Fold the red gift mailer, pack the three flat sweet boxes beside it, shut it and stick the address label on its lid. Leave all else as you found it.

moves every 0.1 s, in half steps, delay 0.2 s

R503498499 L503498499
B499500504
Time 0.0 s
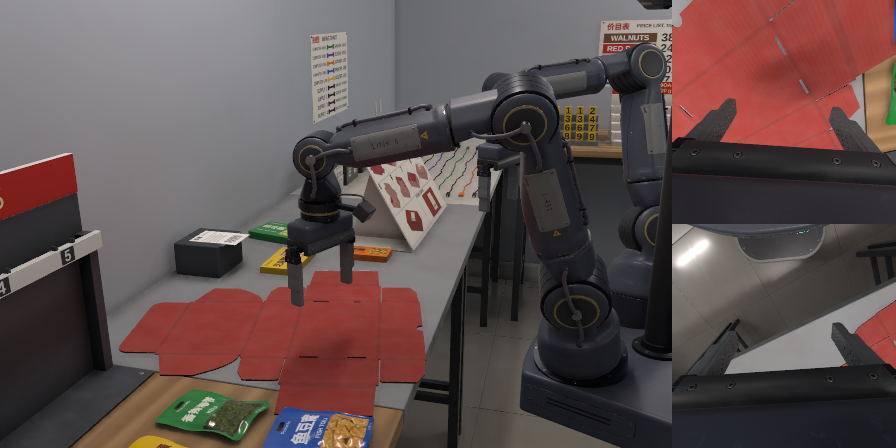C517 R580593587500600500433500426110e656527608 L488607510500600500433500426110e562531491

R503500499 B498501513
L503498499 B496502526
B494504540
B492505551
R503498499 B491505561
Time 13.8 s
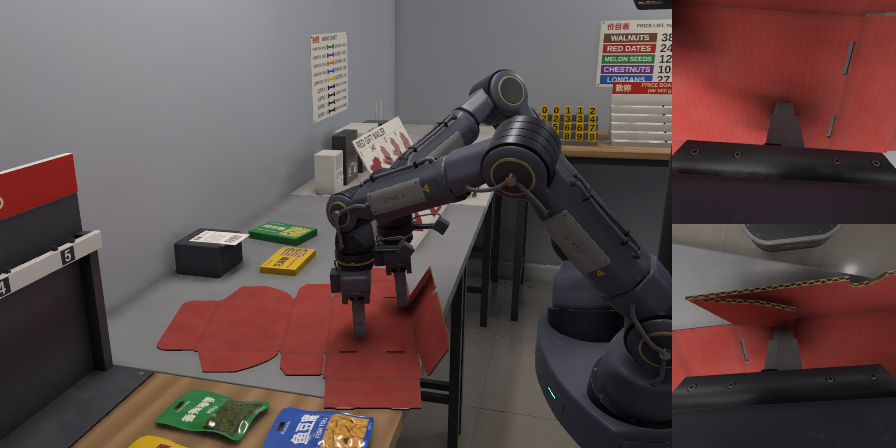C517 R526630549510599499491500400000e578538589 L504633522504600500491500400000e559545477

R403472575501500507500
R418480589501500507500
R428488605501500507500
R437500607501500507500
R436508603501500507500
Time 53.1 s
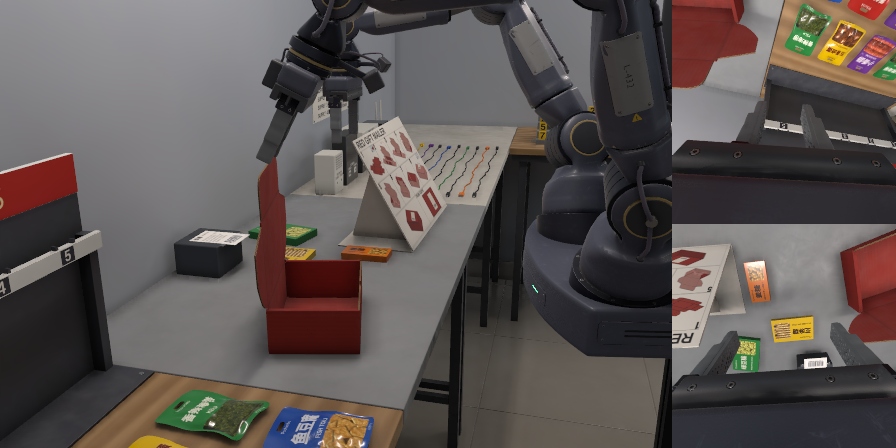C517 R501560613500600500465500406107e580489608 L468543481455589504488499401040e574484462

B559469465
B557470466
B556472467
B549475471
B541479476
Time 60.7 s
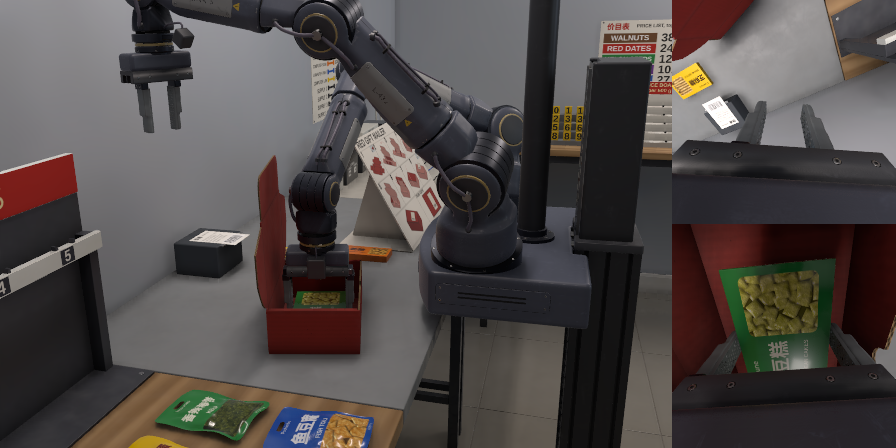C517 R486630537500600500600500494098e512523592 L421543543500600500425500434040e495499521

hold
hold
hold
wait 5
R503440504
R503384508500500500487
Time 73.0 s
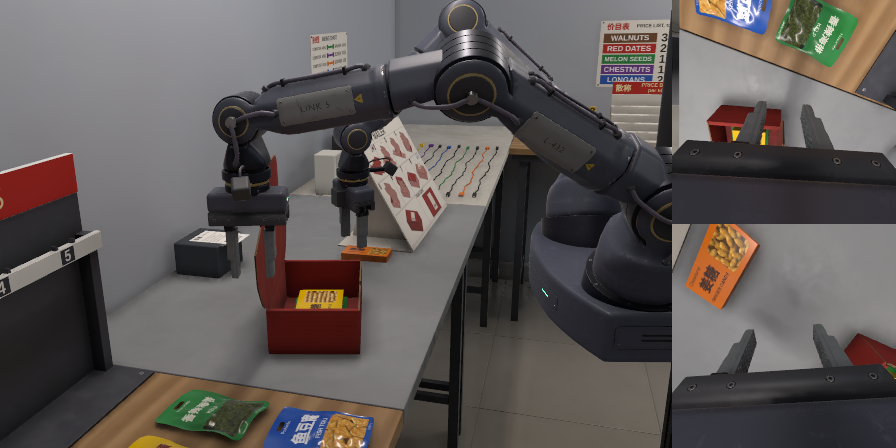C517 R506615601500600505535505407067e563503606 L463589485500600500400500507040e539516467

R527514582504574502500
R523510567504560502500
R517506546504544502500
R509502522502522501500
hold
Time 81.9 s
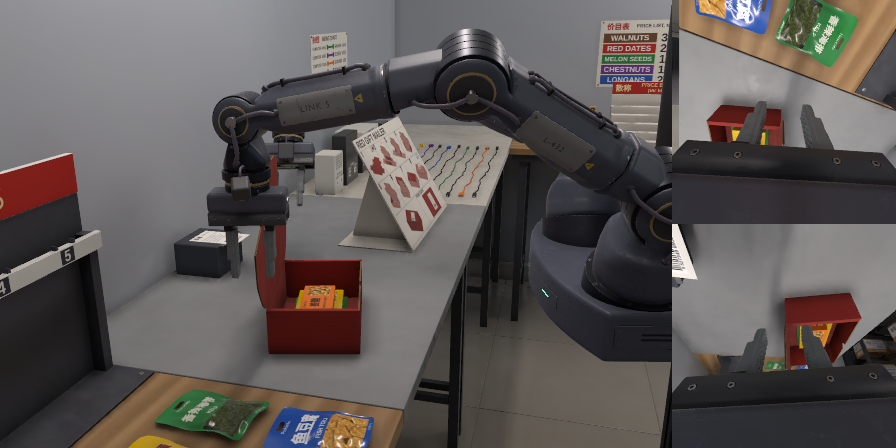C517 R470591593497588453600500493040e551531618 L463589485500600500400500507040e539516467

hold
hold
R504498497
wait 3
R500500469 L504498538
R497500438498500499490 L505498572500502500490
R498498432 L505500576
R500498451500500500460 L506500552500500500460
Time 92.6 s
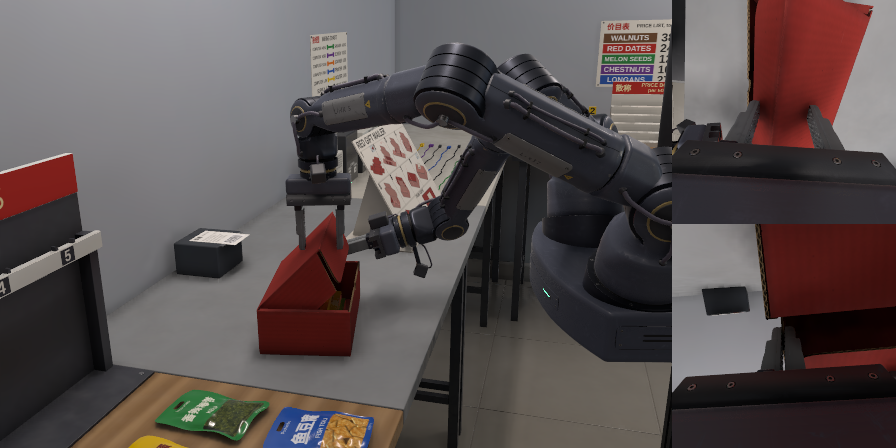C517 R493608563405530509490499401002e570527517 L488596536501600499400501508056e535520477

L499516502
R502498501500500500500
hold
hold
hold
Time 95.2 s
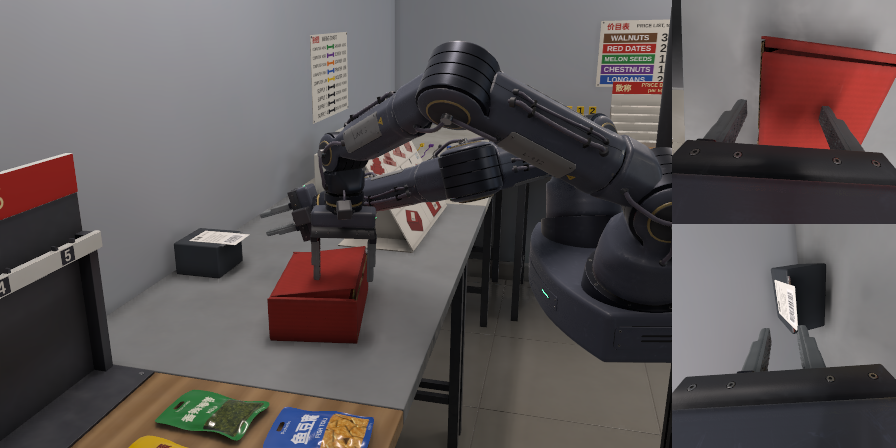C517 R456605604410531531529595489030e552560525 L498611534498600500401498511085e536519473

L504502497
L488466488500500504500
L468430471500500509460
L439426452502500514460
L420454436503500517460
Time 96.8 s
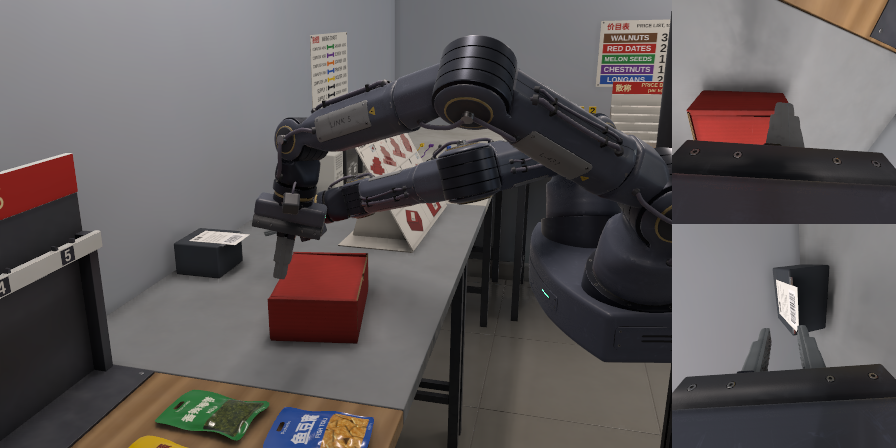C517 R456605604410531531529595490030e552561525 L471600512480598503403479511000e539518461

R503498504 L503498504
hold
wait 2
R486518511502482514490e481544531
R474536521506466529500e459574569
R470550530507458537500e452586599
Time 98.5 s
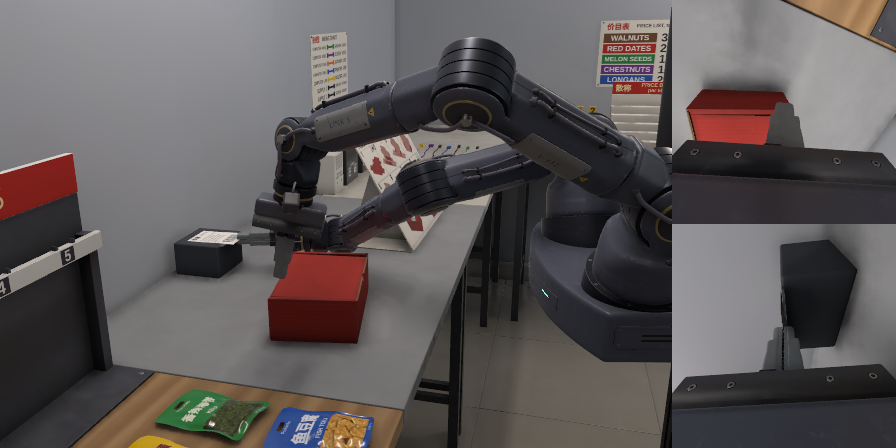C517 R440614610400500501500600500000e538574554 L471600513480598503403479511000e538518461

R520406496
R516436499
hold
R502496501
hold
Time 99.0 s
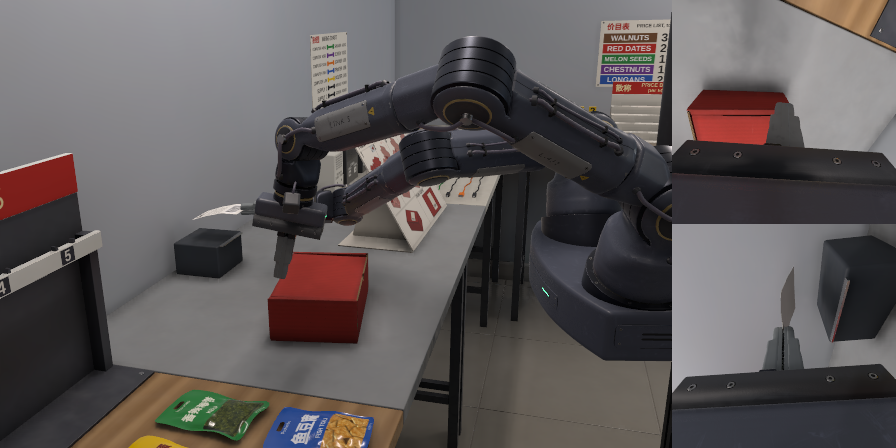C517 R444597609400500501500600500000e538559551 L471600512480598503403479511000e538518461

R511498496
R548498475500496500500
R589498450499492497500
R613498433498490495500
R615498434498490495500e534486430
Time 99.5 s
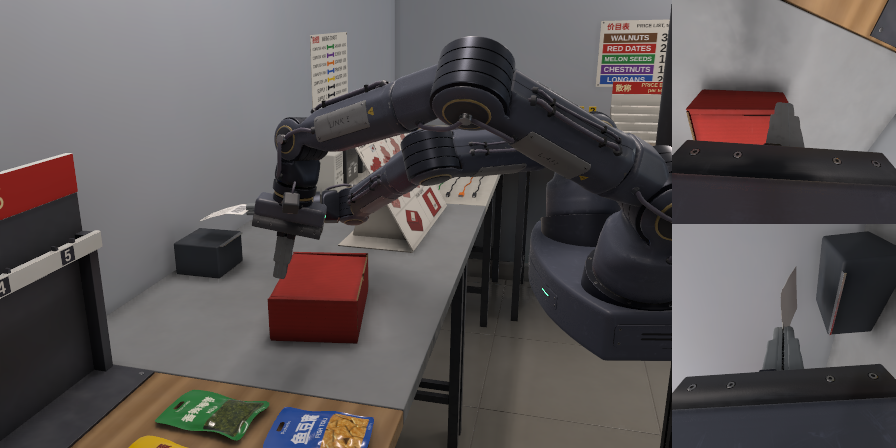C517 R449597606400501500501600500000e539558548 L471600513480598502403479511000e538518461

R617498433498490495500e538492432
R614498436498490495500
R617498433498488495500
R617500430498488495500
R604500424500490496500
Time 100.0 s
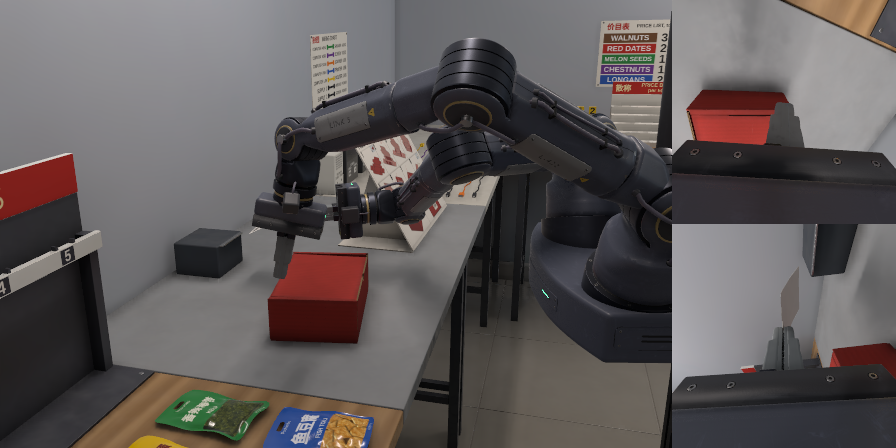C517 R479597590401506491506600499000e548553531 L471600513480598503403479511000e538518461

R590502411500490496500e560492436
R562504392499492497500e580480423
R531506386498494499500e587468427
R509506422e561476457 Le491520487
Le486538473
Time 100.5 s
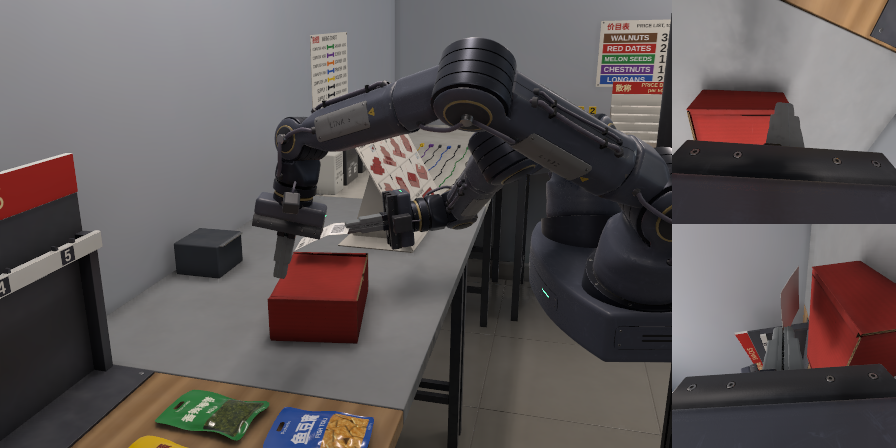C517 R501598567402510484510599498000e563549514 L471600512480598503403479511000e538518461

R501500498 Le482552469
Le481554471
Le482558473
Le483562476
Le483568480
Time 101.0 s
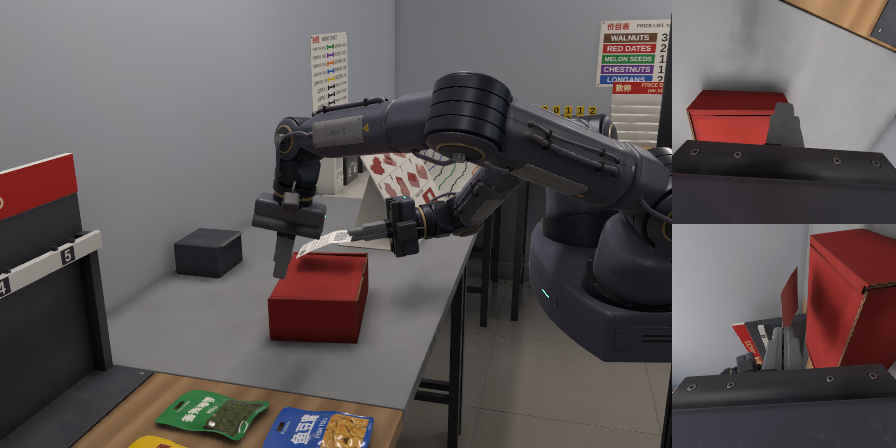C517 R501598560402510483510599498000e571546509 L471600512480598503403480511000e535527455

Le483572485
Le487566489
Le489566495
Le488572501
Le491574505
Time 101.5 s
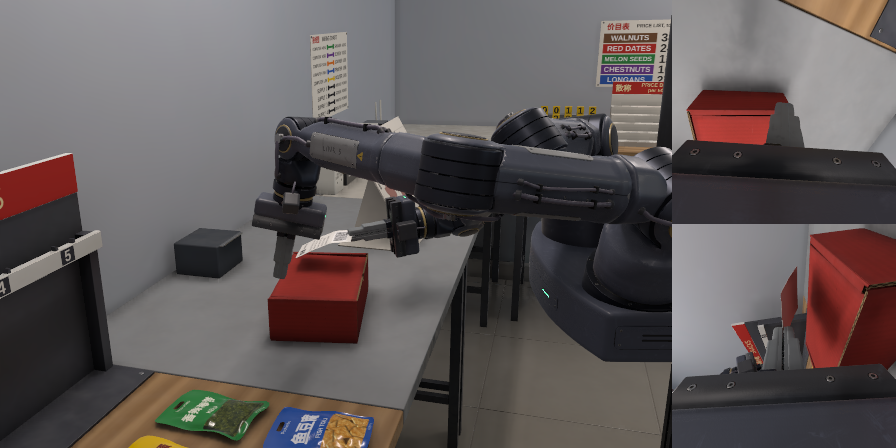C517 R501598560402510483510599498000e571546509 L471600512480598503403479511000e532543450

R499506484 L505500518e488566521
R491524442 L513508555e483544548
R485538417500500500500 L521512593e480516568
R489554437 L526518611e482506582
R493544472 L523512612e485502586
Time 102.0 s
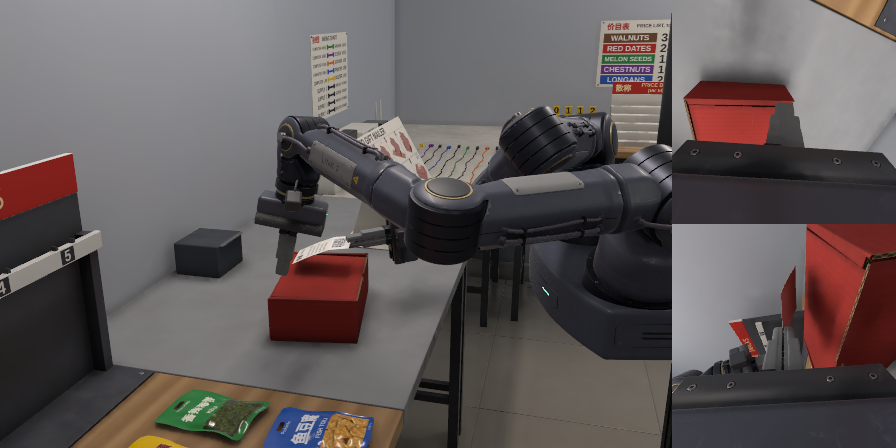C517 R500602552402509483510599498000e574545507 L472601519480598503403480511000e529559453

R498526495 L522516609e490504589
L521522597e495526587
L517536571e500540564
L511548541e502542537
L505544518
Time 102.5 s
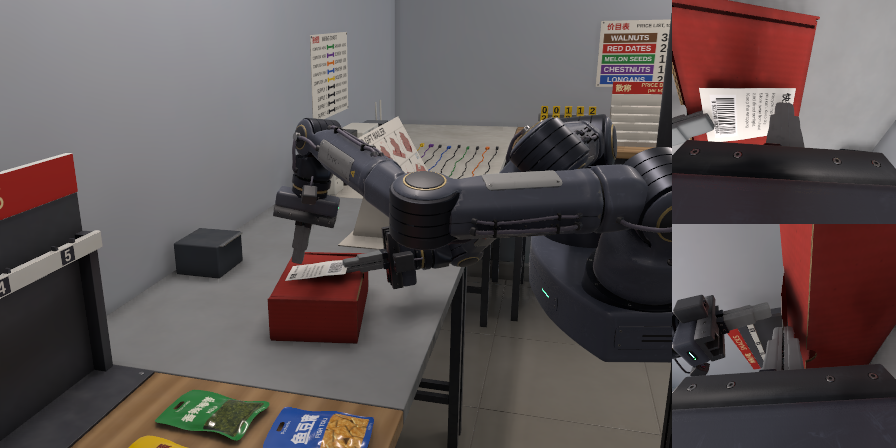C517 R498609546402510483510599498000e578550504 L477606546480598502403480511000e525562475

R502498501500500500510 L502526505
R502496501500500500509
hold
hold
hold
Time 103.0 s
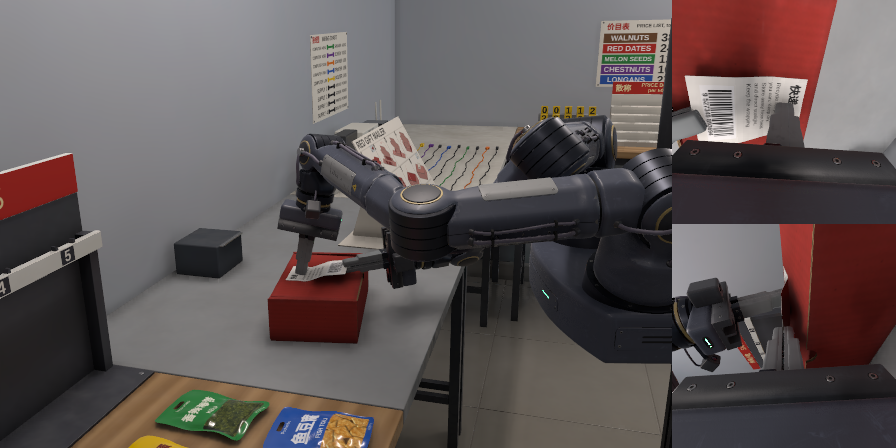C517 R498609546402510483511599498001e578550504 L478613550479598503403479511000e526568480

hold
R512498499e500494500
R538492494e500472504
R562484506500504496500e506454505
R567472540501510480500
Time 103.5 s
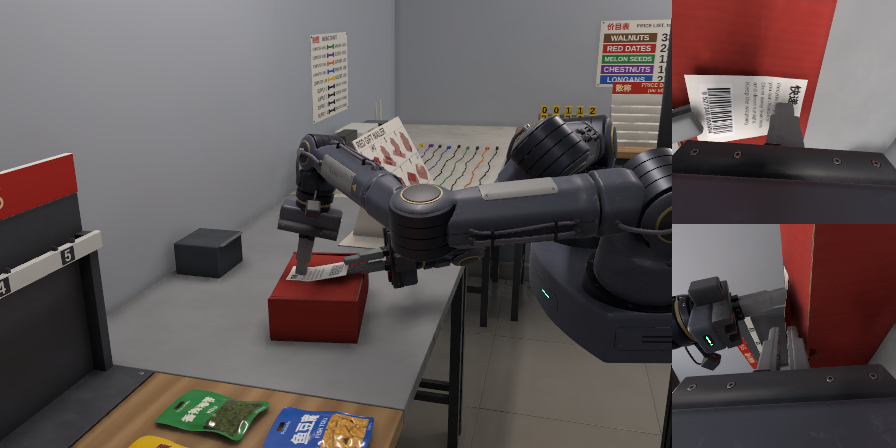C517 R499609546402510483510599499008e578549504 L478613550480598502403480511000e526568480

R559464576502514468500 L504500500
R545464600502518463500 L512486497
R531468609502518463500 L529478496
R525470612501520462500 L551484492
R525472612501520462500 L555504491e501516476
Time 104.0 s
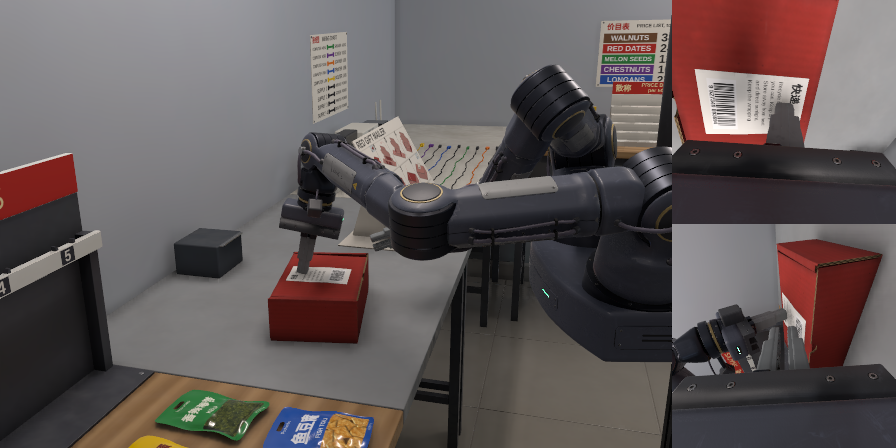C517 R513602562405531494532595498008e578531509 L479612549479598502403479511000e526567479

R526472611503518462500 L537520493
R522474604502516463500 L514526498
R518480582502514472500e521426575
R512488553502510483500e517458546 L504502500
R506494523502504492500e511482519 L510486498
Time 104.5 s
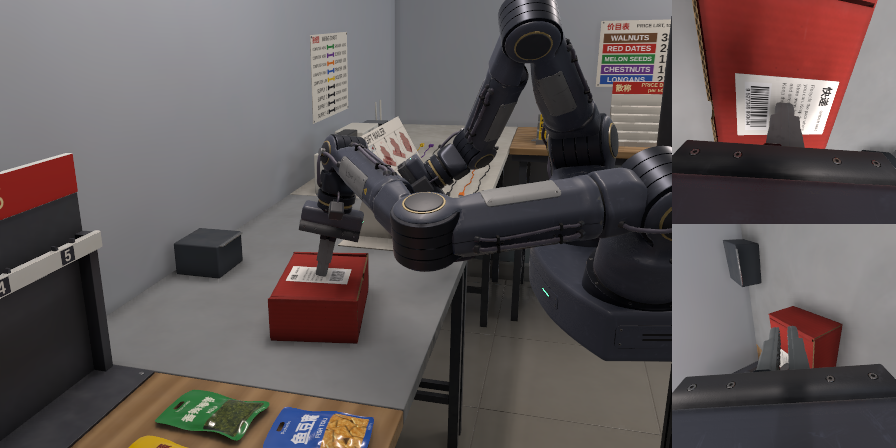C517 R518595587419558507557582493008e576503532 L488614548479598503403479511000e526569474

Re504494506 L526476497
L548482492
L556502490
L537520493
L512524499
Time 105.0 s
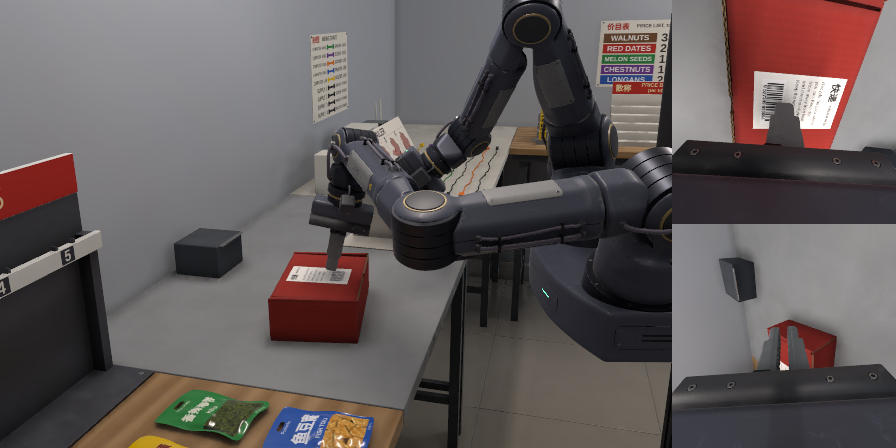C517 R519594594424564511563577491008e578497538 L494611547479598503403479511000e526568472

L502516501e502514501
Le501510503
hold
hold
hold
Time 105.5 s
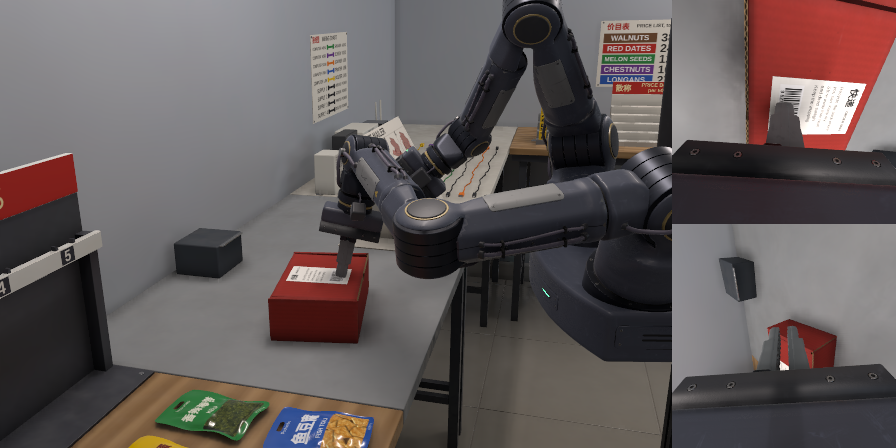C517 R519594594424564511563577491008e578497538 L497614547479598503403479511000e526571470

R500498500500500500540 L506460478
R502498501500500500540 L509420449500500500540e500430451
R503498499500500500540 L514412411500500500540e510408411
R504498497500500500540 L520440387500500500540e522432391
R503498499500500500540 L522460373500498500540e536466377
R503498499500500500540 L521464370500500500540e548458379
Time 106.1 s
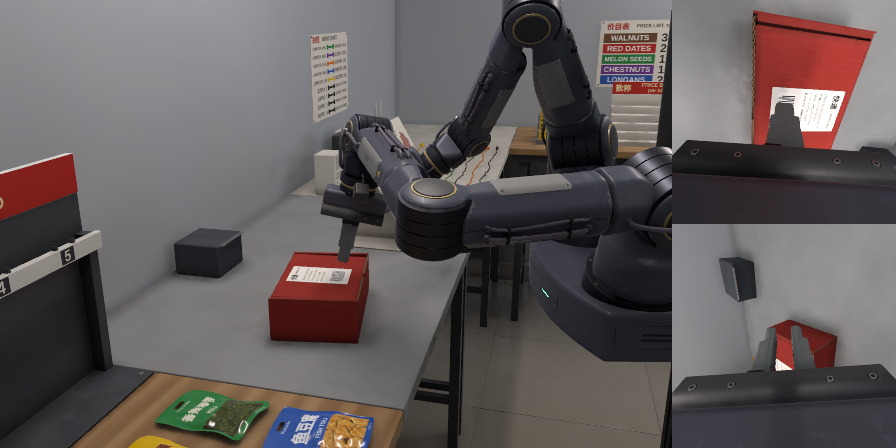C517 R519594594424564511563577491024e578497538 L498602537479598503403479511000e527559461

R502500501500500500527 L520468367498500499540
L521468375498500499539
L518476400e554492417
L512482430
L506492465
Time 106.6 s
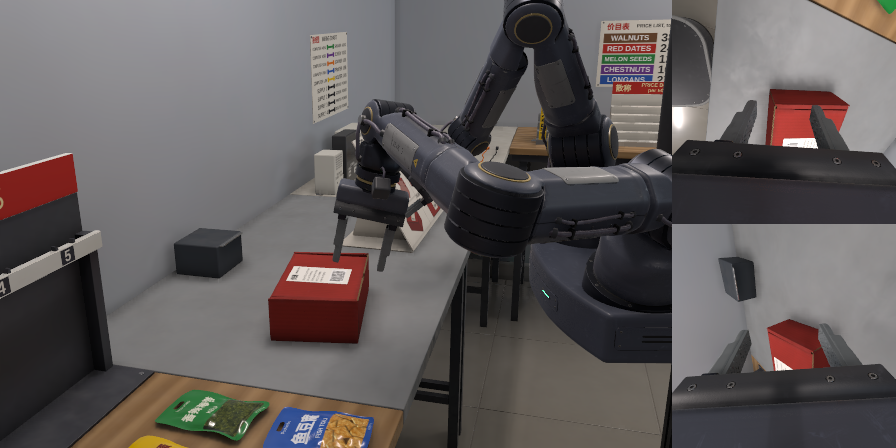C517 R519594594424564511564577491079e579497538 L504593505479598502403479511069e540549430

L503496488
hold
hold
hold
hold
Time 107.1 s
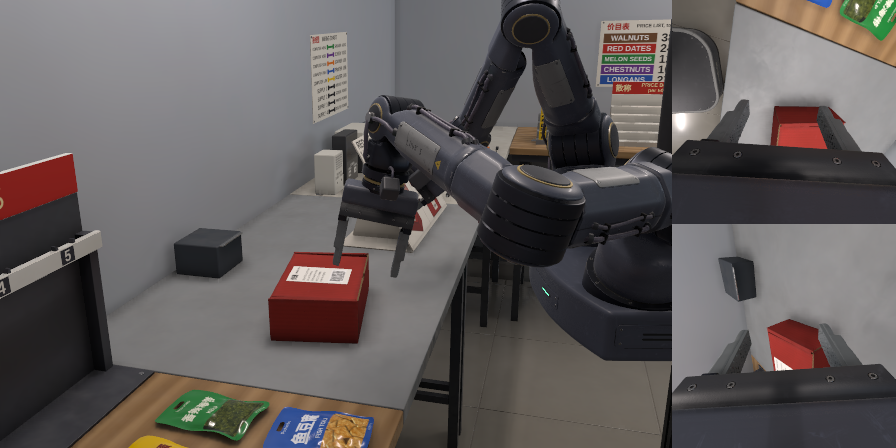C517 R519594594424564511564577491079e577497538 L505591495479598502403479511080e546549423

hold
hold
hold
hold
hold
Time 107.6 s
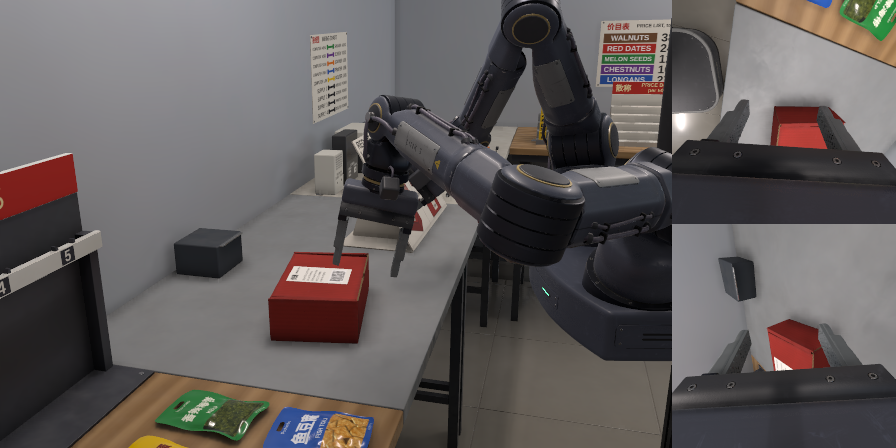C517 R519594594424564511564577491079e577497538 L505591495479598502403479511080e546549423

hold
hold
hold
hold
hold
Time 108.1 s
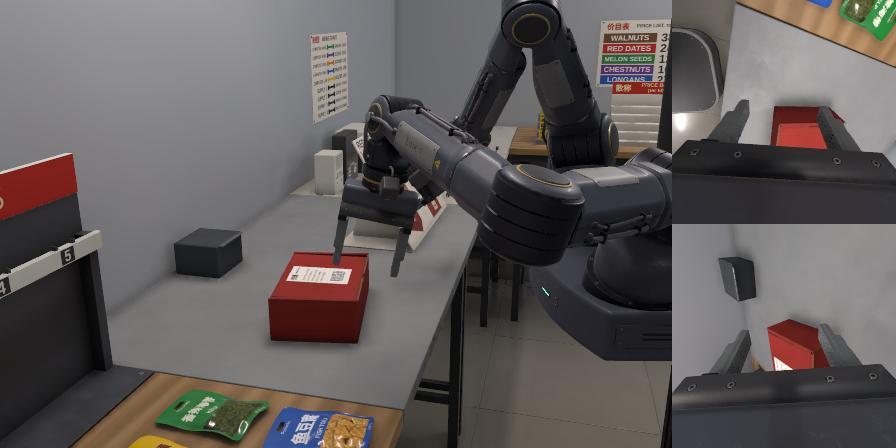C517 R519594594424564511564577491079e577497538 L505591495479598502403479511080e546549423

done
